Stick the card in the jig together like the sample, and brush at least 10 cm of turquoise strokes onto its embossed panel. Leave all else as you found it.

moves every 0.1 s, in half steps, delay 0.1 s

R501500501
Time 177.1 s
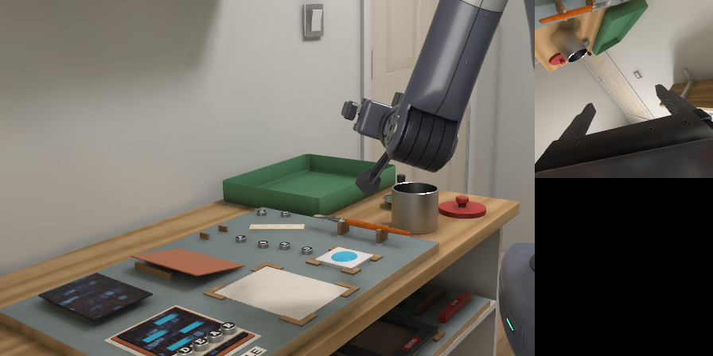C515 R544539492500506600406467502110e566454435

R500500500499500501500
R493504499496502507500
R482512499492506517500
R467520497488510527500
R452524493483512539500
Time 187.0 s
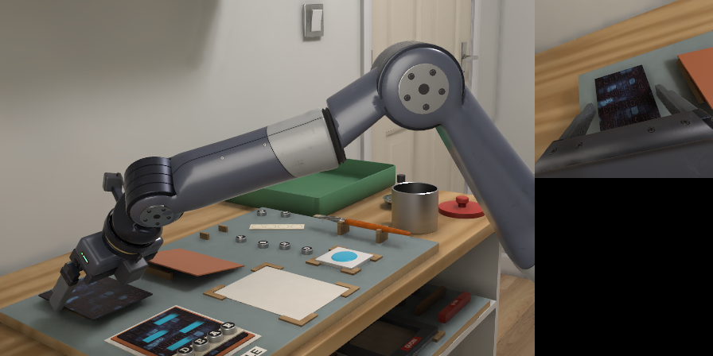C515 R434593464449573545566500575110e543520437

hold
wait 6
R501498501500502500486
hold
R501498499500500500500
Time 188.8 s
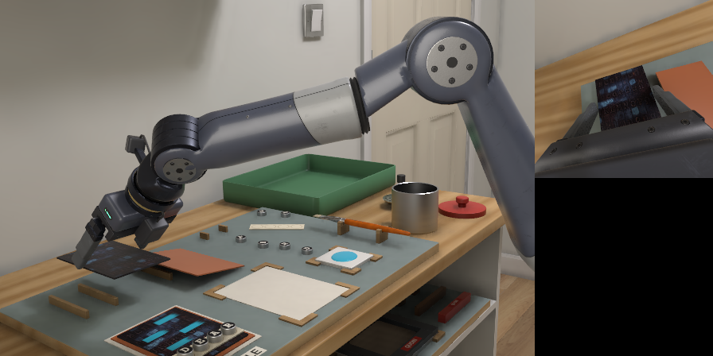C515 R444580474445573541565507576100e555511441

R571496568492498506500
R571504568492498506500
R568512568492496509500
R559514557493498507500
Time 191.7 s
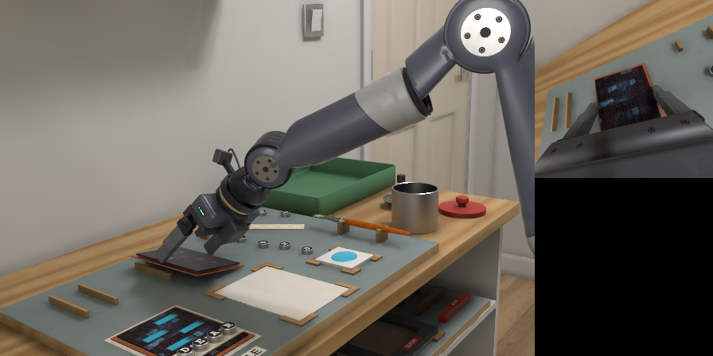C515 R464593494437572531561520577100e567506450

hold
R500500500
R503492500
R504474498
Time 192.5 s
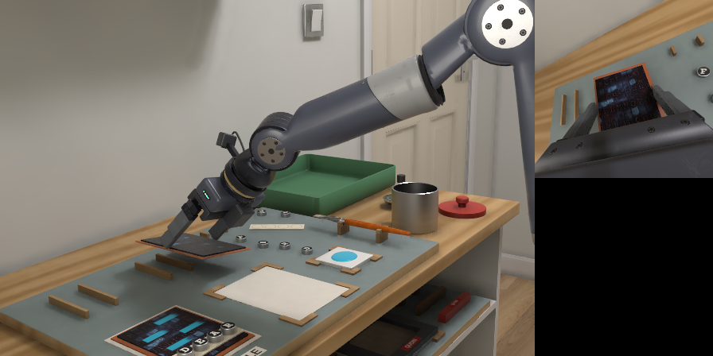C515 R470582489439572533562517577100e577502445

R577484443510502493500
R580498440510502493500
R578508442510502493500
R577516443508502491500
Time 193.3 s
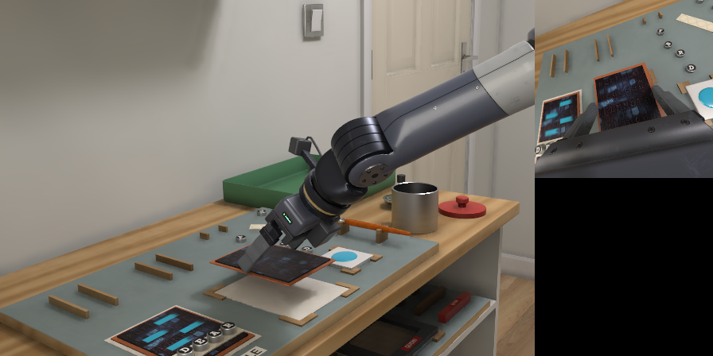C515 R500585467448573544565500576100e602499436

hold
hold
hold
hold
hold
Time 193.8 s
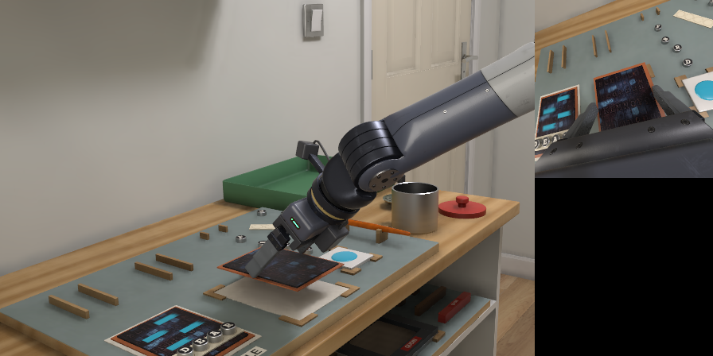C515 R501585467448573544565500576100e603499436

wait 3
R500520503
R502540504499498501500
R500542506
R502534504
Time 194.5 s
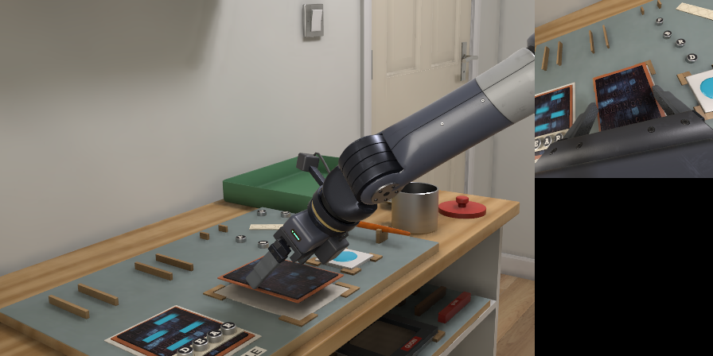C515 R501592468447573544564501576100e599499437

R500526503
R501516501
R501508501499500499500
hold
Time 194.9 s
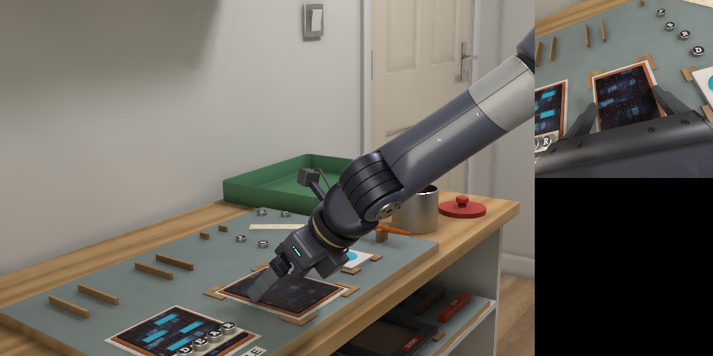C515 R501595468447573544564501577100e596499437

hold
R500500500500500500500
hold
hold
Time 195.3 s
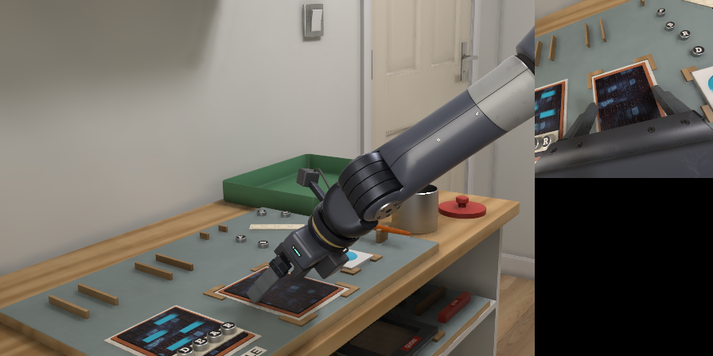C515 R501595468447573544564501577100e596499437

hold
R501500501500500500510
hold
hold
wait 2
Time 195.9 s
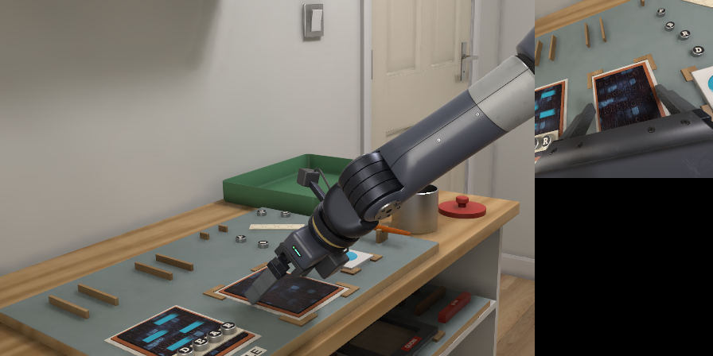C515 R501595468447573544564500577110e596499437

R507492495
R515480490497502500500
R518460487
R518444487
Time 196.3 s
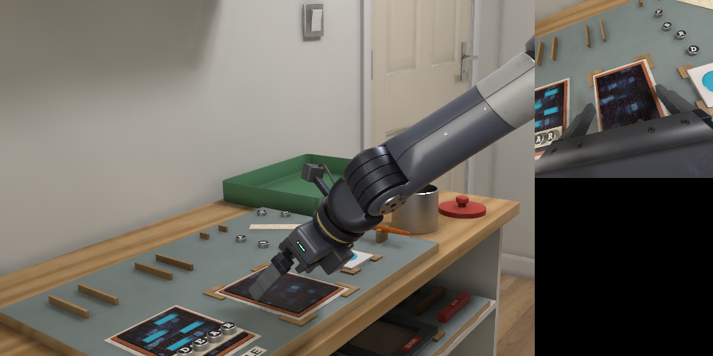C515 R504589466448573543565501576110e602499436

R515446490
R510458493
R503478497
R500492500
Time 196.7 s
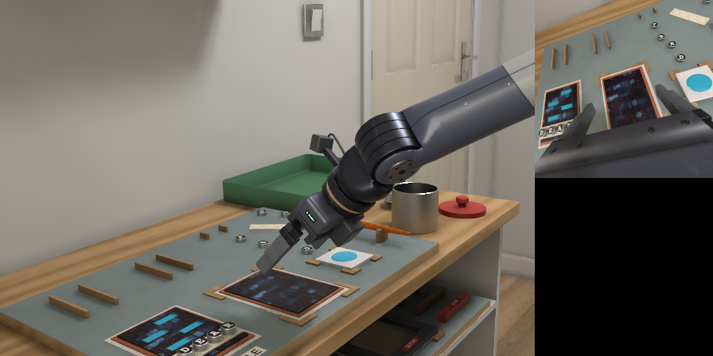C515 R506582464448574543565501576110e610499436

hold
hold
R501500501
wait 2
R498498523500492500460
R498494547500486497460
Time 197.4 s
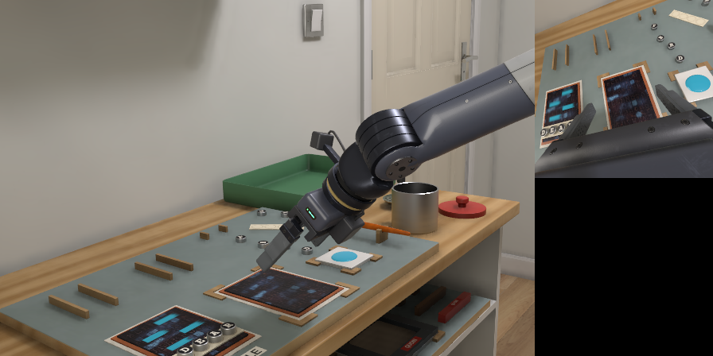C515 R505582464447574543564501577110e610499436

R498492555500486497460
R498494552499486499460
R496494554501484499460
R496494554501484499460
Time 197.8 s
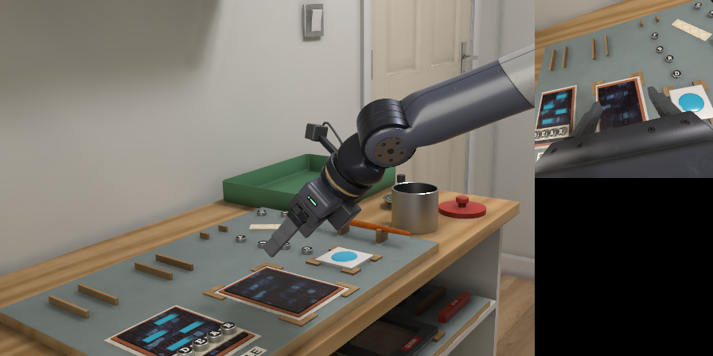C515 R505581477444575535554501584071e609499434

R498494552500486497460
R499496551500486497467
R499498551500486497500
R498496555501484499500
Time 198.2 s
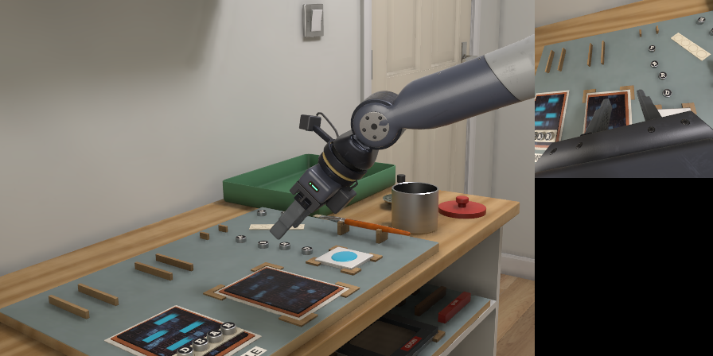C515 R504580487442576529546501589039e605499435

R497496574501478496500
R495498594500472494500
R496500605500470494500
R497502603501470496500
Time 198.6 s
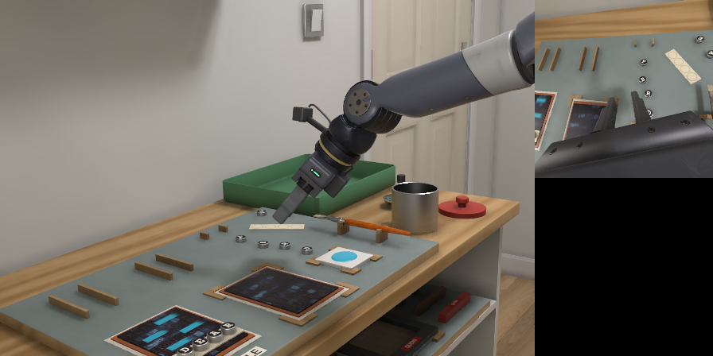C515 R503579504440578518529500596029e594499444

R497504601501470496500
R495506602501470496500
R497508603501470496500
R497510601501470496500
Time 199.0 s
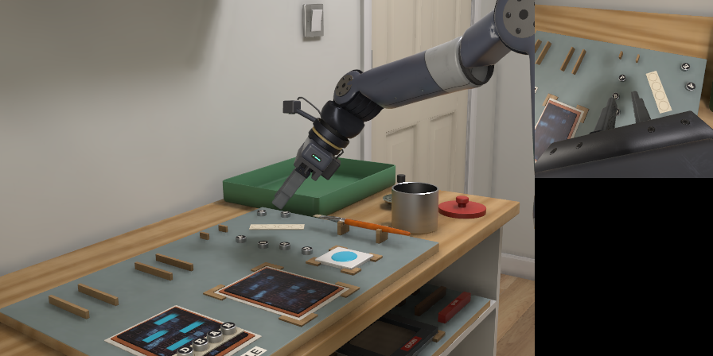C515 R502580526440580505507500600029e583504463

R497514601500470494500
R498514599500472494500
R500516600501472496500
R497514595503472497500
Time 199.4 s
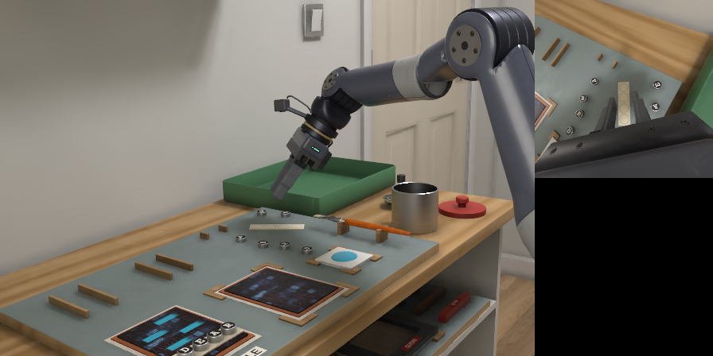C515 R502583548443582491485500599029e575517485

R497514579503478497500
R498508555501484499500
R500502527
R500500508
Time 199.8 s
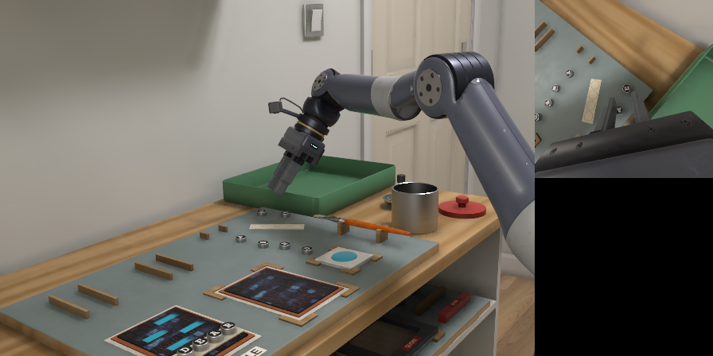C515 R502586563447583483469500595029e570531499

hold
hold
hold
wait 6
R500496497
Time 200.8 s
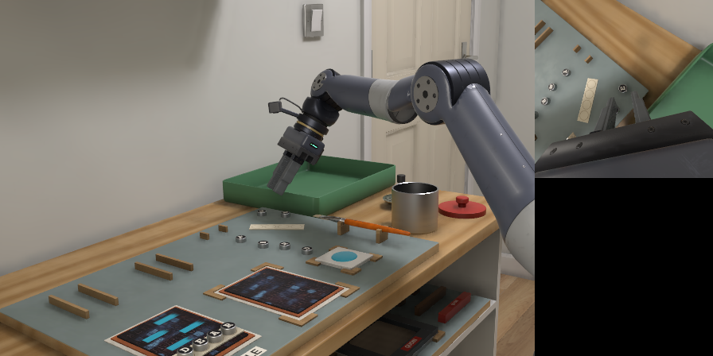C515 R501586564447583483470500595029e570530498

hold
hold
hold
R488512492
R475524488
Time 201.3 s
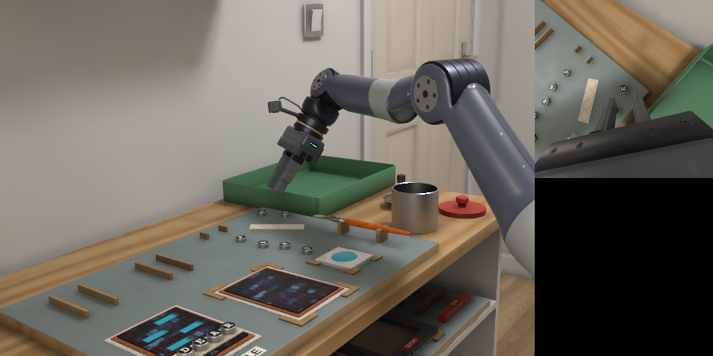C515 R501586563447583483470500595029e570530498

R467532486
R468534487
R474530487
R483520492
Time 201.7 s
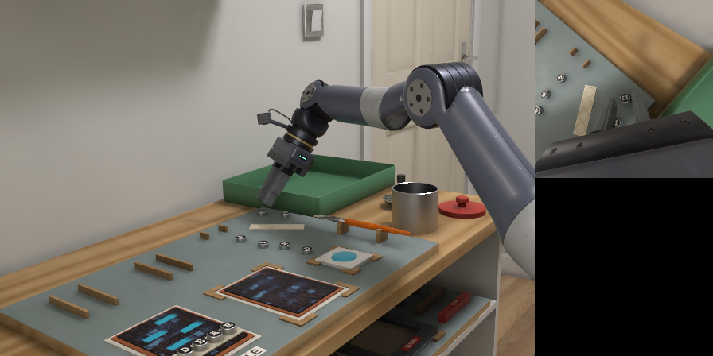C515 R494593561447583483469500595029e566532498

R493510496
hold
hold
hold
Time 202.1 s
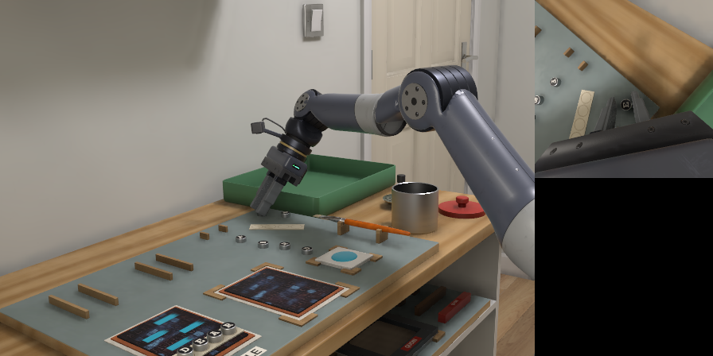C515 R493595560447583483470500595029e566533498

R501498499500498500486
hold
hold
hold
R501486499500502500500
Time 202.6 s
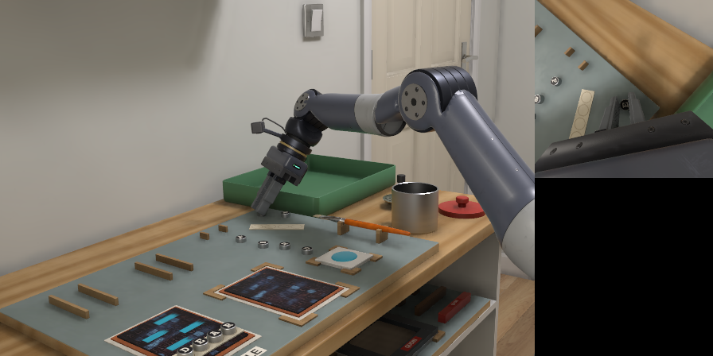C515 R493595560447583483469500595018e566533498

R503466497500502500496
R509452481500506500500
R521448457500518500500
R533458435500526500500
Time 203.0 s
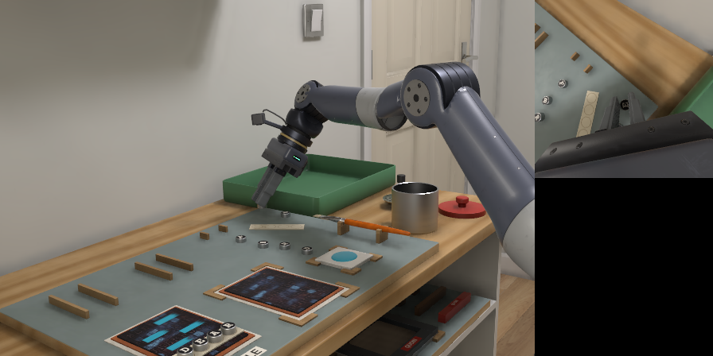C515 R494588557446583485473500596018e569525492

R541478421500530500500
R538498426499530499500
R530504444499524499500
R518506465499514499500
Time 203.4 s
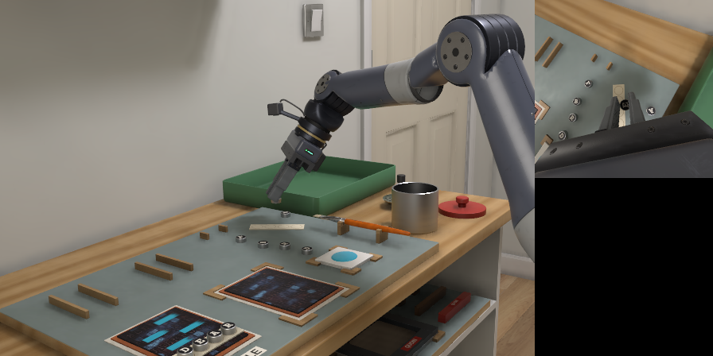C515 R501584542444583497495500600018e578511475

R509502484
hold
hold
hold
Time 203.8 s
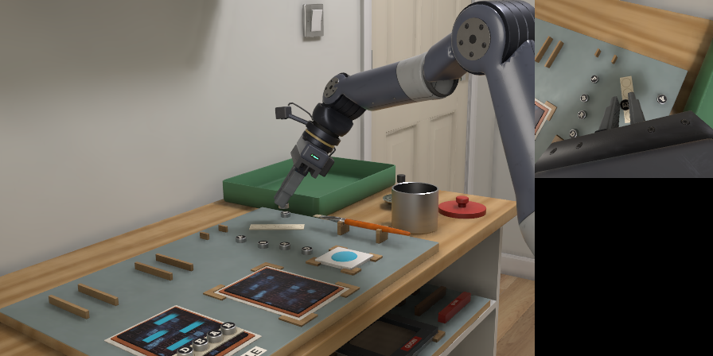C515 R503585539445583499499501600018e578509473

hold
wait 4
R500518500
R499538501
R499542501
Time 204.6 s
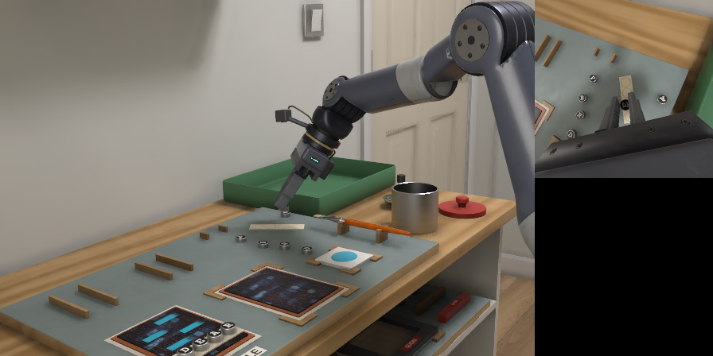C515 R503589539445583498499501600018e578510474

R501536501500502500500
R503526500
R501516499
hold
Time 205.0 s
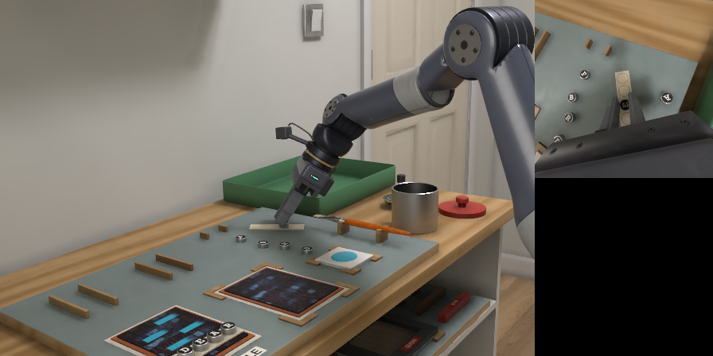C515 R503595540444583499500501600018e577511476

R500506500499500499500
hold
hold
R500500500
R501492499
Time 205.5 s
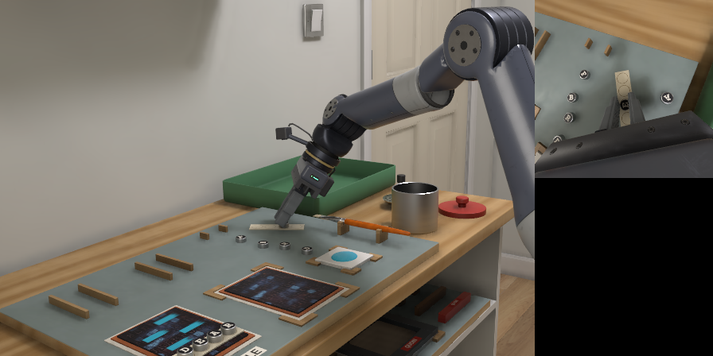C515 R503595540445583498500502600018e577511476

R500472494500502500500
R500452489500508500500
R502448474500520500500
R501456460501530501500
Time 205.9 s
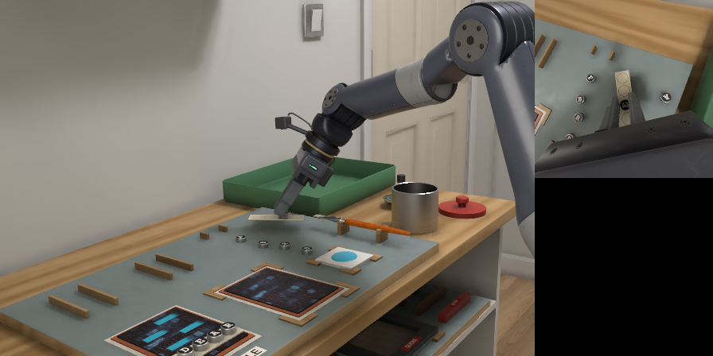C515 R503587537445583502507502600018e579508470

R501468452501536501500
R502482453500538500500
R504488452500538500500
R502488450500538500500
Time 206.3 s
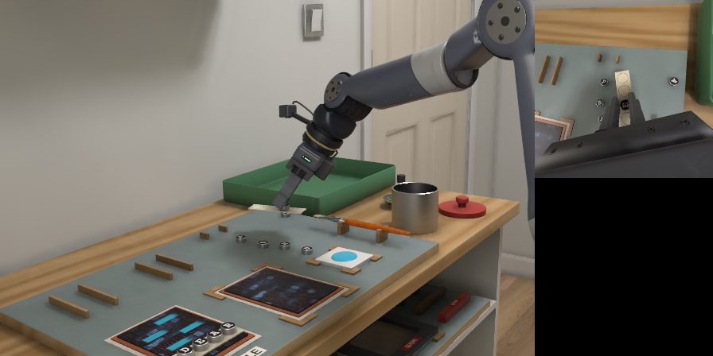C515 R503582527448583518534501594018e585502457

R502488450500538500500
R504490452500538500500
R504490452500538500500
R504492452499538501500
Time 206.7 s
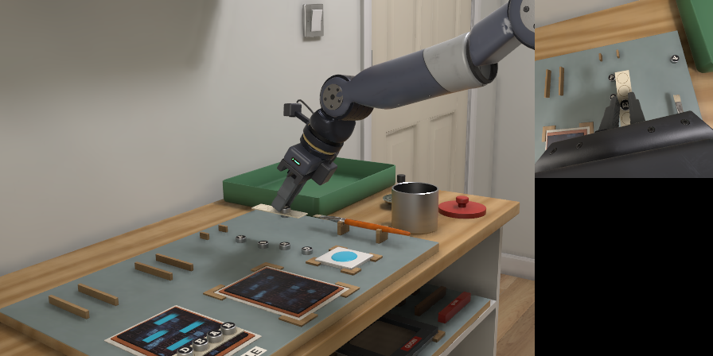C515 R504580516455583533559500580018e590500447

R504494452499538501500
R504494452499538501500
R507496452500538500500
R507496452500538500500
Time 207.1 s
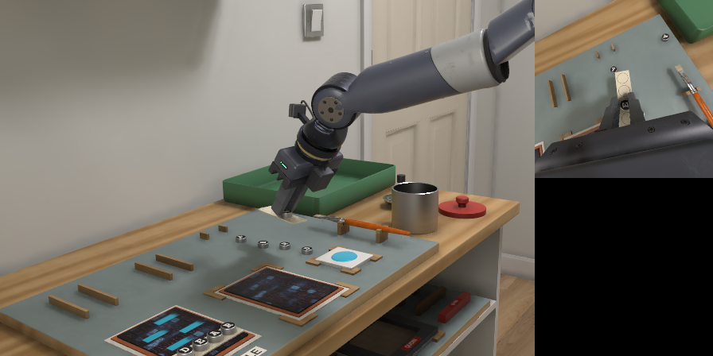C515 R505579506466583544579500561018e593499441

R505498450500538500500
R505500450499540501500
R505502450499540501500
R507502449499538499500
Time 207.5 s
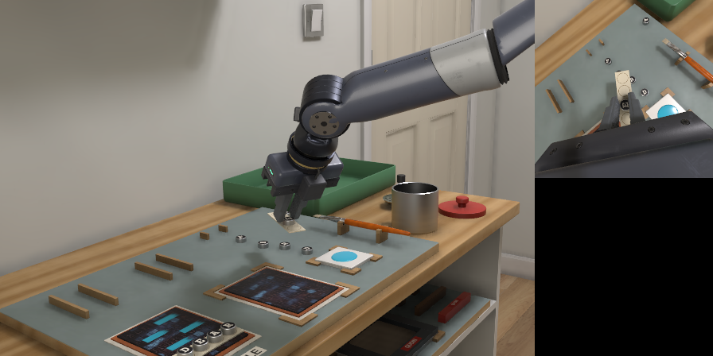C515 R506579495480583553594500535018e592499440

R507504449499538499500
R507506449499538501500
R507506449500538500500
R508508447500538500500
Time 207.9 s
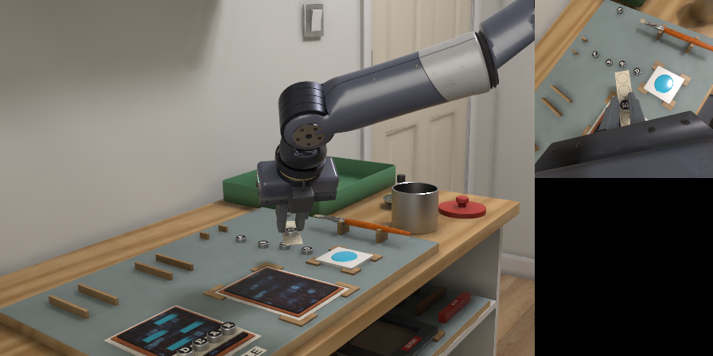C515 R508580484496583556600500507018e587500439

R507510449500538500500
R507510449497538500500
R506508446497538500500
R508508447500538500500
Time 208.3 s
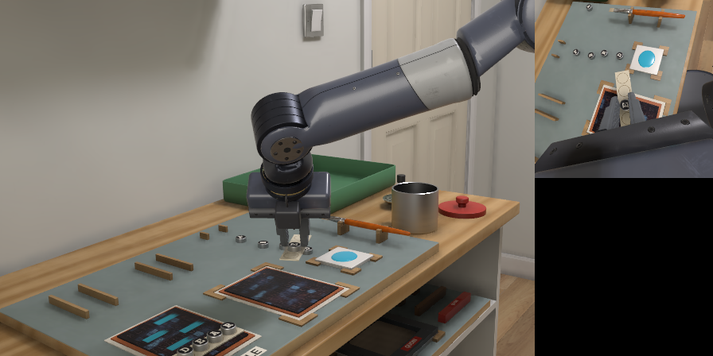C515 R509582472512583555598500479018e580501437

R508510447500538500500
R508510447500538500500
R507508454499534499500
R504506463499526499500
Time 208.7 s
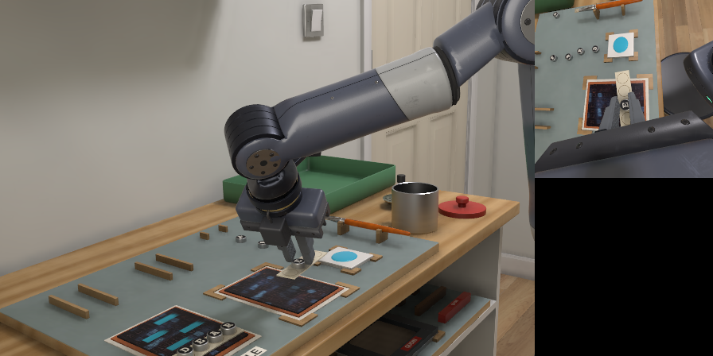C515 R510584461527583550588500453018e572503435

R502502480500514500500
R503500494
hold
hold
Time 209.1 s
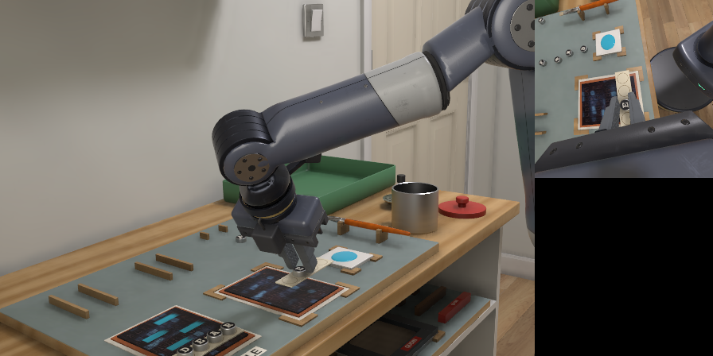C515 R510584458530582548585500448018e571504435

hold
R500500500500502500500
hold
hold
R501498501
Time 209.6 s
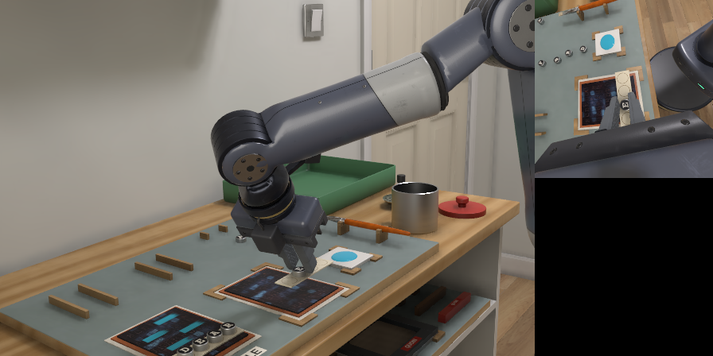C515 R510584458530582548585500447018e570504435

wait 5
R503500503
hold
hold
hold
R502518504499500501500
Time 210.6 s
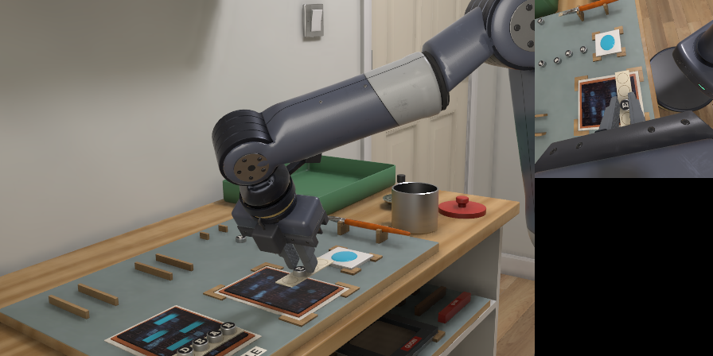C515 R510584458530582548585500447018e570504435

R503536506497500503500
R504540504
R503534503499502501500
R501524501
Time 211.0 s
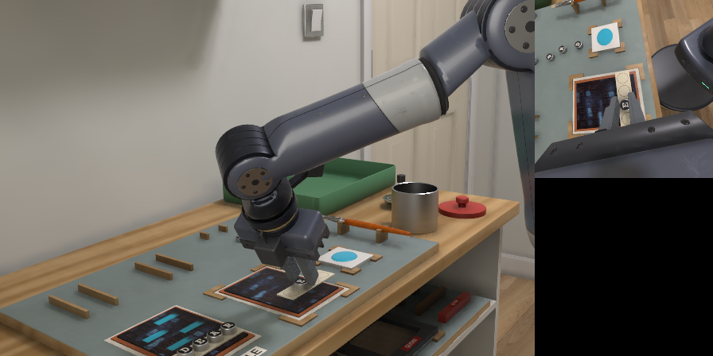C515 R511591459529583547585500447018e568505435

R500516500
hold
hold
R501500501500500500500
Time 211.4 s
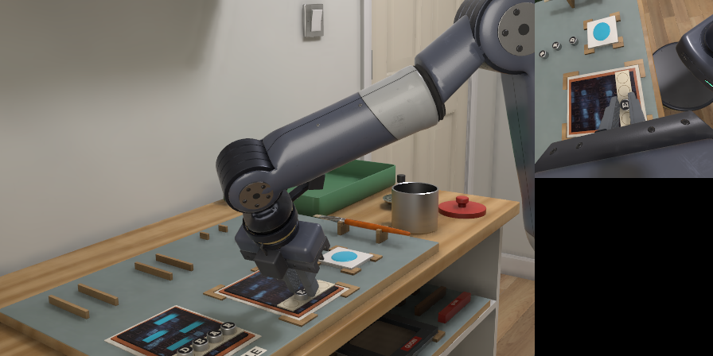C515 R511593459529583547584500446018e567505435

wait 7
R501500501500500500511
hold
hold
hold
